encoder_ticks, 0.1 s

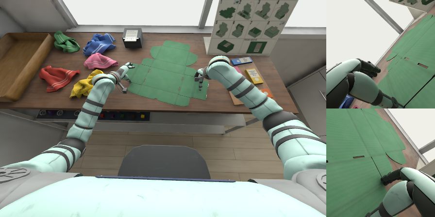R joints 45 41 -36 98 61 -91 67, 556 -187 777, -11 -2 -99, 99 11 -11, 81, tips 13 -10 103, 17 89 104, 5 87 105. L joints 23 27 -10 101 39 -48 17, 591 208 791, 44 -15 -89, -84 28 -46, 79, tips 19 2 106, 18 -89 104, 3 -90 105. Torso joints 198. Base. Head 2 55. Camera 152 3 1295, 41 2 -91, 3 -100 0
2560,2518,1640,3162,2744,1013,2805,81,13,-10,103,17,89,104,5,87,105,2307,2353,1933,3195,2486,1496,2236,79,19,2,106,18,-89,104,3,-90,105,198,0,0,2048,2066,2678

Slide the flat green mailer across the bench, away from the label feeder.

2567,2515,1640,3144,2753,1011,2801,81,13,-10,103,18,89,104,1,87,106,2222,2262,1962,3299,2348,1438,2307,81,22,15,102,18,-89,104,3,-90,105,197,0,0,2048,2066,2678
